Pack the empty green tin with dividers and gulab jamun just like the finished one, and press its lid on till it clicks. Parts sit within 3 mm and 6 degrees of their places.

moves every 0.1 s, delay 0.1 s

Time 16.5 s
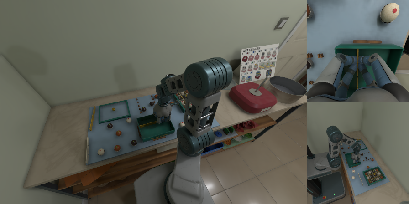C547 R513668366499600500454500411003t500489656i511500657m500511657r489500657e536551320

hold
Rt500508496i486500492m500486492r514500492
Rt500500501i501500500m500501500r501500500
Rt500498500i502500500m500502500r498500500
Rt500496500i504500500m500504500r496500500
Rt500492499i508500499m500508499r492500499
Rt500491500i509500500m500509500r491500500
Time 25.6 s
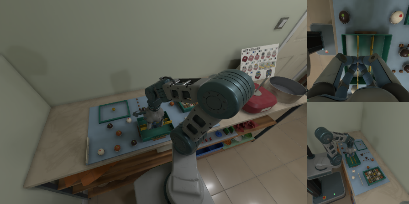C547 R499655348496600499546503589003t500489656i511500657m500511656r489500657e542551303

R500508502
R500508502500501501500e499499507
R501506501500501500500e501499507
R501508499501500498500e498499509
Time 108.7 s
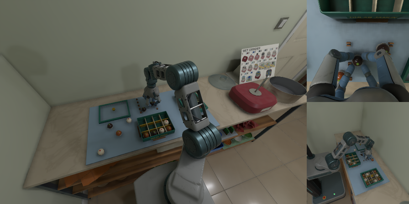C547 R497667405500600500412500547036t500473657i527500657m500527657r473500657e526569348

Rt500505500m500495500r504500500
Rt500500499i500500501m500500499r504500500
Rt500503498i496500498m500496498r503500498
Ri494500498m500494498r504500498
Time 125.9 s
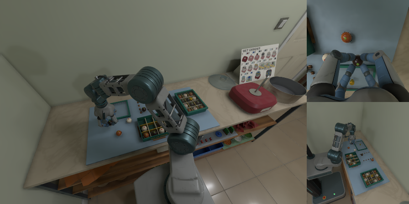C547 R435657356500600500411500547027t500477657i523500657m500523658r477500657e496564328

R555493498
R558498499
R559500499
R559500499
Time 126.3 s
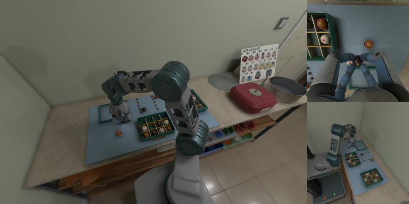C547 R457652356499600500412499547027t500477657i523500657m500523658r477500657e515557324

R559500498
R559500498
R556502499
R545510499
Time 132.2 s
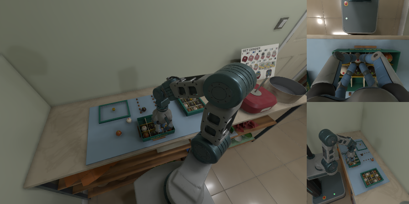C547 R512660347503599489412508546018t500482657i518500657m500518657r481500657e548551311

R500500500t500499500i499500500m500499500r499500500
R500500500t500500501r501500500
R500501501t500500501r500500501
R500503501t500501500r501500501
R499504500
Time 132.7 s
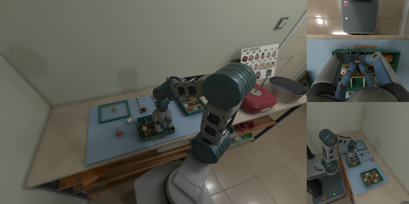C547 R512661347503599489412508546015t500483658i517500657m500517657r482500657e548551311

R499505500
R499504501
R500503501
hold
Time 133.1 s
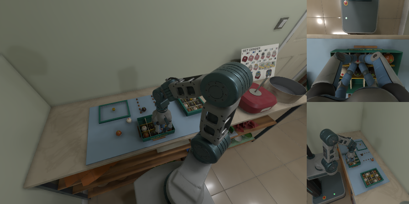C547 R512663347503599489412508546015t500483657i517500657m500517657r483500658e547552313

hold
R501500499
Rt500499500
R501501498
hold
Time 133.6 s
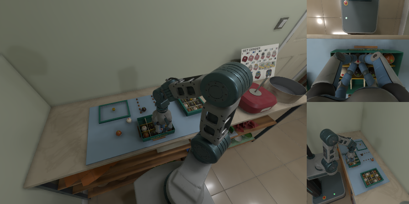C547 R512663347503599489412508546015t500483657i517500657m500517657r483500658e547551313

hold
R500500500
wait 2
R500499500t500490500i511500500m500512500r488500499
R500496500m500514500r486500499
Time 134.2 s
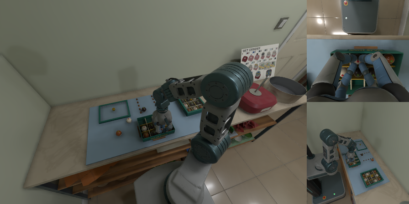C547 R512663347503599489412508546016t500482657i517500657m500518657r482500658e547551312

R500490500m500509500r491500500
R497485500i503500500
R481487499m500499500r501500500
R462491498501500500500r501500500
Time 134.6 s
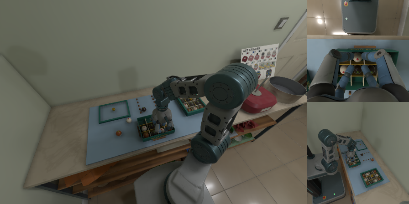C547 R511658347503599490412507546037t500473657i527500657m500529657r471500657e548551311

R449496497502500501500
R443499496503500501500
R441500496503500501500
R439500496503500501500e464507512
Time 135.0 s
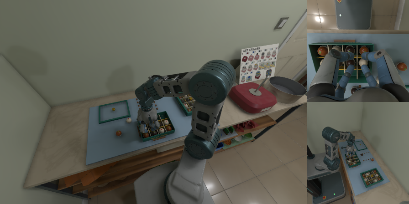C547 R489657346502600493412506546036t500473657i527500657m500528657r472500657e538552315

R440500497504500502500
R442500496504500502500
R443501497503500502500
R449503497
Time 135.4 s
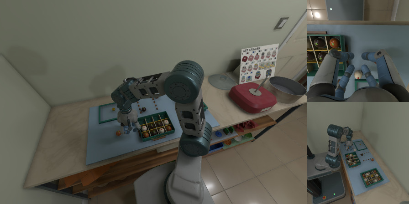C547 R463657344501600498412502547036t500473657i527500657m500528657r472500657e522555320

R461505498502500501500
R472507498
R483507499
R491507500
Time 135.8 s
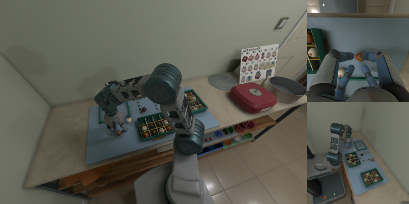C547 R448659343501600500412501547036t500473657i527500657m500528657r472500657e507558322

hold
hold
hold
hold
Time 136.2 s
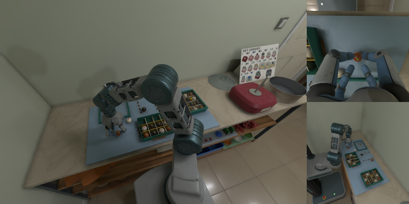C547 R446661343500600500412500547036t500473657i527500657m500528657r472500657e505559322

hold
R500505500
R501509500
R501512500
R501512500
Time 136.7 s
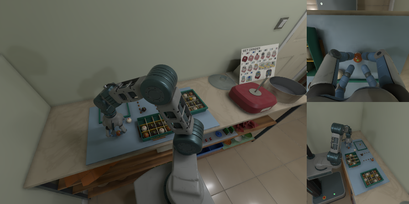C547 R446663343500600500412500547036t500473657i527500657m500528657r472500657e504560323

R500509500
R500506500
hold
hold
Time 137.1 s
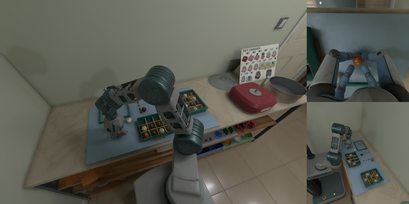C547 R446667344500600500412500547036t500473657i527500657m500528657r472500657e502561323

R500500500
hold
Rt500505500i495500500m500495500r504500500
hold
Rt500505500i495500500m500495500r504500500
Rt500499500i501500500m500500499r504500500
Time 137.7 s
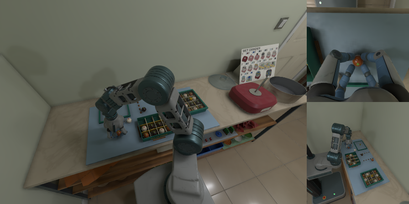C547 R446667344500600500412500547030t500476658i525500658m500525658r475500657e502561323

Rt500502499i497500499m500497499r502500499
Rt500504498i494500498m500494498r504500498
R500499500
R500495500m500495498
R501490500i495500498
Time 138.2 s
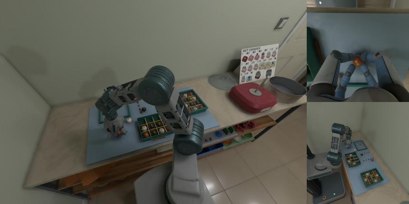C547 R446667344500600500412500547028t500477657i524500658m500524658r476500657e502561323

R503482501500500501500
R507476504
R519474509501500502500
R531477515502500502500
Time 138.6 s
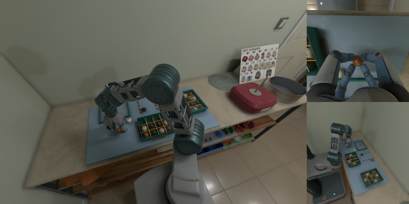C547 R448660344499600500412499547028t500477657i524500658m500524657r476500657e507558322

R542484521502500503500
R548493525502500504500
R551499526502500504500
R550501525501500503500
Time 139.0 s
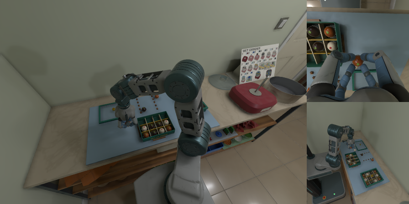C547 R464653353494600503412493546028t500477657i524500658m500524657r476500657e524554320

R540508520
R529514515501501500500
R515518508
R505518503
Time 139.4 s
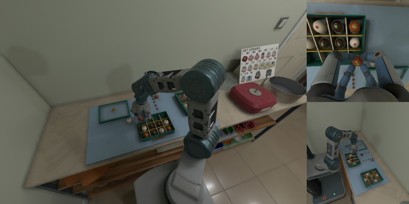C547 R482656361491600504412490547028t500477657i524500658m500524657r476500657e534553319

R500515500500500500500
R499510500
hold
R500501500
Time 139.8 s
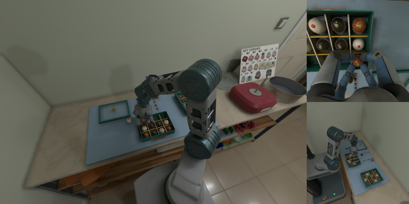C547 R483662362491599505412490547028t500477657i524500658m500524657r476500657e532554321

hold
hold
Rt500501500i497500499m500498499r502500499
Rt500501500i499500500m500501500r499500500
Rt500498500i502500500m500502500r498500500
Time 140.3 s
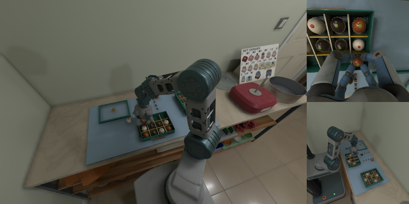C547 R483663362491599505412490547028t500477657i524500658m500524657r476500657e532554321

Ri502500500m500502500r498500500
Rt500498500i503500500
hold
Rt500499500
hold
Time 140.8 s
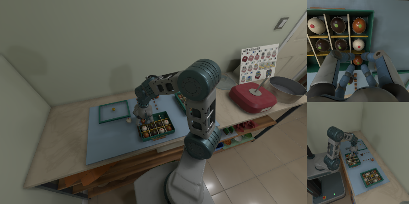C547 R483663362491599505412490547033t500474657i527500658m500526658r474500657e532554321

hold
Rt500504500i494500499m500495500r510500500
hold
Rt500504500i494500500m500495500r505500500
Rt500505500i495500500m500495500r503500500
Ri495500500m500495500
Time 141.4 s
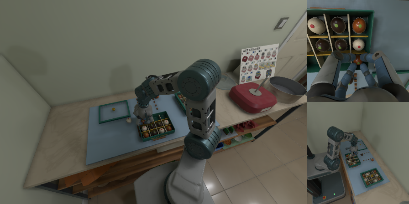C547 R483663362491599505412490547023t500479657i521500657m500521658r482500657e532554321

Rt500501499i498500499m500498499r502500499
Rt500501499i496500498m500496498r505500498
hold
Rt500502500i497500499m500496499r504500499
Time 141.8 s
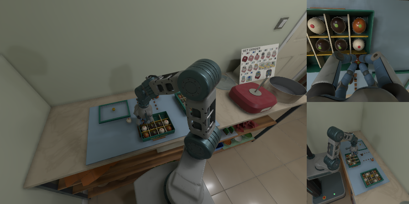C547 R483663362491599505412490547016t500482656i517500656m500517657r485500656e532554321

hold
Rt500501501i501500501m500501501r497500501
Rt500500499i499500500m500499500r501500500
R499501501t500500499m500499499
R498501504t500501499i498500499m500497499r504500499
R498501504t500501500e499504503
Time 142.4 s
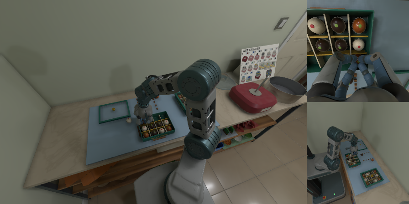C547 R483663362491599505412490547012t500483656i515500656m500515656r487500656e532554321

R498501501r502500499e501504501
R499501498
R499501497
R499501498
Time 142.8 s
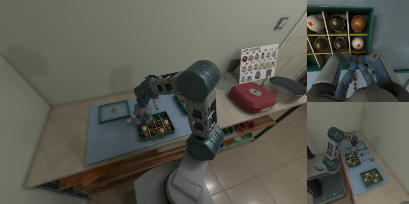C547 R482663363491599505412490547010t500484656i514500656m500514656r488500656e532555322

hold
hold
hold
R500499500t500499500i499500500m500501500r499500500
R500497500t500495501i505500501m500506501r494500501
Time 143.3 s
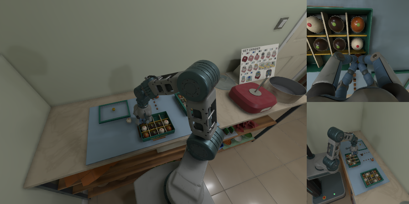C547 R482663362491599505412490547010t500484656i514500656m500514656r488500656e532555322

R500491500t500490502i511500502m500512502r487500502
R497486501t500490501i513500501m500512501r486500501
R484487503499500498500i509500501r490500501
R469491506498500496500
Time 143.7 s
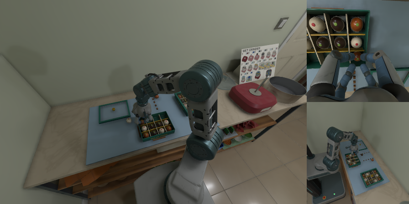C547 R481659363491599505412490547031t500474657i525500657m500525657r476500657e533554321

R459496509497500495500m500502500
R457501510497500495500
R465505507498500496500
R475508505
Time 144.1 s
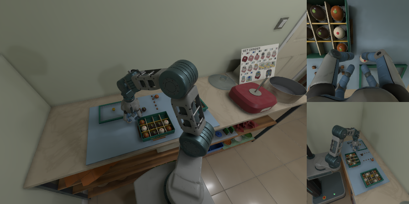C547 R464658366498600500412498547036t500473657i527500657m500527657r473500658e519558327

R487507503500500499500
R494506502
R497504500
hold
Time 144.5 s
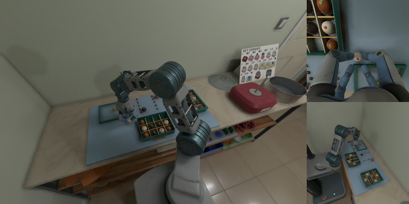C547 R459661367500600500412500547036t500473657i527500657m500527657r473500658e511561331

hold
hold
R501504500
R501509500
R501512500
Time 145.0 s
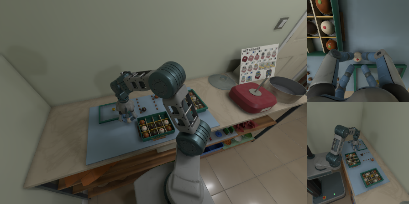C547 R459661367500600500412500547036t500473657i527500657m500527657r473500658e511561331

R500512500
R500509500
R500506500
R500503500
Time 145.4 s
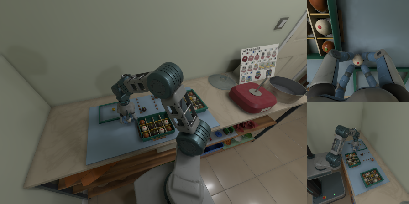C547 R459666367500600500412500547036t500473657i527500657m500527657r473500658e509563332

hold
hold
Rt500504500i495500500m500495500r505500500
hold
Rt500504500i495500500r505500500
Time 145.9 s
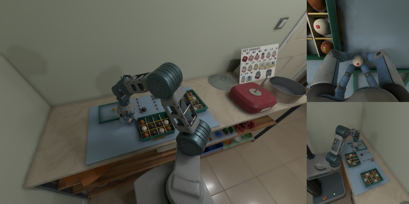C547 R459667367500600500412500547031t500475657i525500658m500525657r475500658e509563332

Ri499500500m500495500r501500500
Rt500502499i495500498m500496498r505500498
Rr506500497
R500499500t500502499m500496498
R500495500r505500498
R501488500
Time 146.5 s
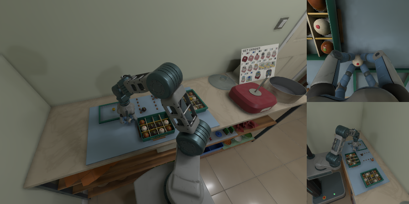C547 R459667367500600500412500547028t500476657i524500658m500523657r477500657e509563332

R505480500501500501500
R512473499502500501500
R527473498503500501500
R541477498504500501500
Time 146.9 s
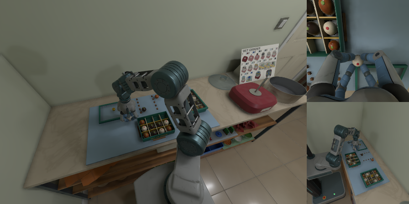C547 R462659367499600501412498547028t500476657i524500658m500523657r477500658e514559329

R553486497505500501500
R558496496506500501500
R552506497504500501500
R541513498
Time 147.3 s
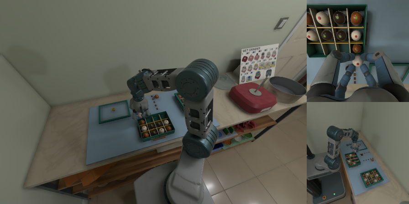C547 R479653366497600508412494547028t500476657i524500658m500523657r477500658e533553319

R523519499500500500500
R508521500
R501517500
R500511500
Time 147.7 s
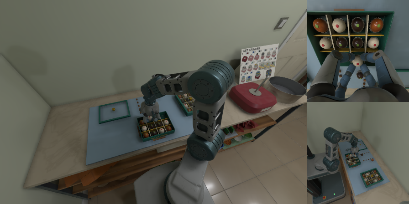C547 R494659365496599511412491546028t500476657i524500658m500523657r477500658e538553318

R499505500
hold
R500501500
hold
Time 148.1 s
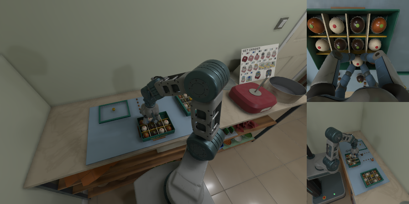C547 R494663365496599510412492547028t500476657i523500657m500523657r477500658e537553319

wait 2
Rt500501500i498500499m500498499r502500499
Rt500499500i499500500m500499500r499500500
Rt500498500i502500500m500502500r498500500
Rt500497500m500502500r498500500
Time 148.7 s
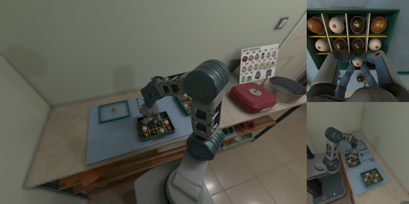C547 R494663365496599511412492547029t500476657i523500658m500524658r475500658e537553319

Rt500498500i502500500
hold
Rt500498501i503500501
hold
Rt500497501
Ri503500501
Ri504500501
Rt500503501i496500501m500495500r506500500
R501500500i496500500
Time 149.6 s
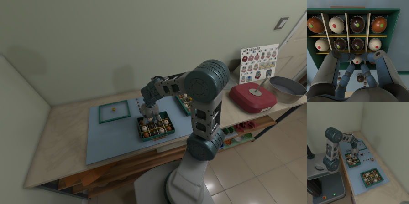C547 R494663365496599511412492547031t500475657i524500657m500525658r474500658e537553319

Rt500504501i495500500m500495500r506500500
Rt500505500i495500500m500495500r505500500
Rt500502499i497500499m500497499r503500499
R499500501t500504499i495500498m500494498r506500498
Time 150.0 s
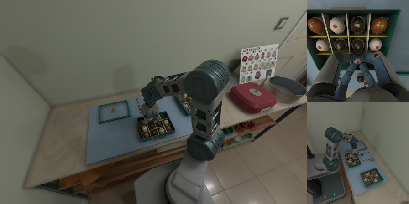C547 R494663365496599510412492547019t500481658i519500658m500519658r481500658e537553319

Rt500502500i497500499m500497499r503500499
R499500500t500503499i496500498m500496498r504500498
R499500499i497500499
Rt500502499r503500499
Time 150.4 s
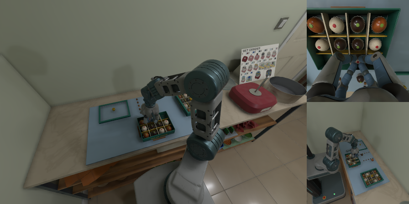C547 R494663365496599510412492547013t500484657i515500656m500515656r485500656e536553319

hold
Rm500499500
hold
R500500500i499500500r501500500
R500498500i500500499m500501500r500500499
R500494500t500497500i502500500m500503500r498500500
R500488500t500495500i505500500m500505500r494500500
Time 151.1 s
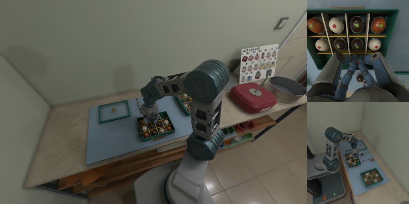C547 R494662365496599511412492547011t500485656i515500656m500514655r486500656e537553319

R502487509t500490501i511500501m500510501r489500501
R505489524t500491501i510500501m500510501r490500501
R509493539498500499500m500508501r493500501
R511497549497500499500i504500501m500504501
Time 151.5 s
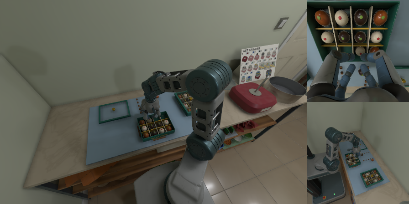C547 R495657372496599510412492547031t500474657i525500657m500524656r475500657e538553319

R512499554497500499500m500502501r498500500e492516535
R512500556497500499500t500499500
R513500556497500499500r499500500
R511501556498500499500
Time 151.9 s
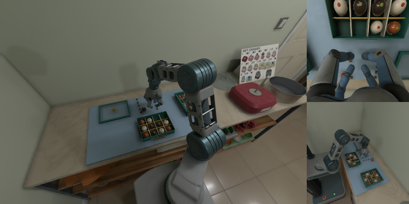C547 R500657395498600504412496547035t500473657i527500657m500527657r473500657e534559334

R511501553498500499500
R511502549498500499500
R509504541
R506506530
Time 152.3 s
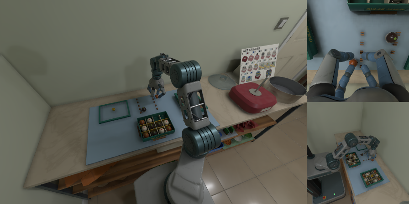C547 R506658417499600500412499547036t500472657i527500657m500527657r473500657e530569351

R504506519
R502507511
R500505505
R500502502
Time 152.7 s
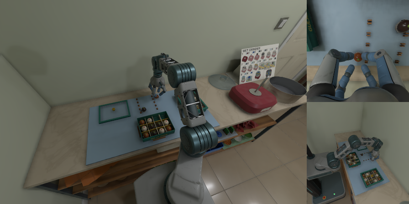C547 R507661424499600500412499547036t500472657i527500657m500527657r473500657e529575358

hold
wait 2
R499504499
R498509498499500499500
R499512499
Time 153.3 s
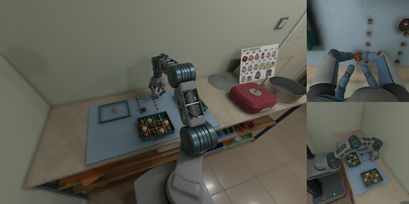C547 R507661425499600501412499547036t500472657i527500657m500527657r473500657e529576358

R499512500500500500500
R501510500
R500506500
R500503500
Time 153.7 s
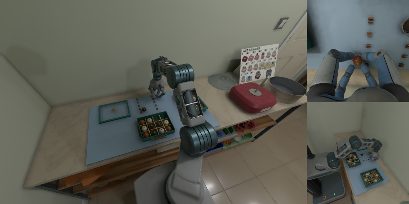C547 R507666424500600500412500547036t500472657i527500657m500527657r473500657e528577359

hold
hold
hold
Rt500504500i495500500m500495500r504500500
hold
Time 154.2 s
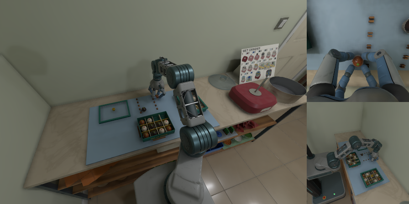C547 R507667424500600500412500547036t500473657i527500657m500527657r473500657e528578360

Rt500504500i495500500m500495500r504500500
Ri499500500m500499500r499500500
Rt500502499i495500498m500495498r504500498
Rr505500498
R500499500
R500495500
